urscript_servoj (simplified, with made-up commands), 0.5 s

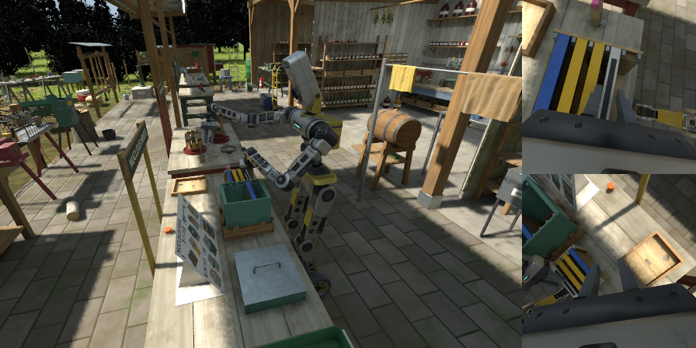R joints 70 39 -41 69 -100 94 -38, 588 -255 358, 24 43 -87, 86 -51 -1, 32. L joints 43 4 -63 92 -126 74 -22, 376 -149 174, 0 -58 -82, -100 0 0, 26. Torso joints 475. Base. Camera 657 1280 901, -22 -86 -46, -97 26 -1
right: servoj([1.2263, 0.6782, -0.7085, 1.1999, -1.7476, 1.6481, -0.6651])
right: rq_move(181)
left: servoj([0.7500, 0.0746, -1.0995, 1.6002, -2.1949, 1.2828, -0.3877])
left: rq_move(194)
set_torso([0.475])
set_base([0.000, 0.000, 0.0000])

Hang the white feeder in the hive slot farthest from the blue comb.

left: servoj([0.7199, 0.0582, -1.1293, 1.5285, -2.2164, 1.2156, -0.4267])
set_base([0.000, 0.000, 0.0001])
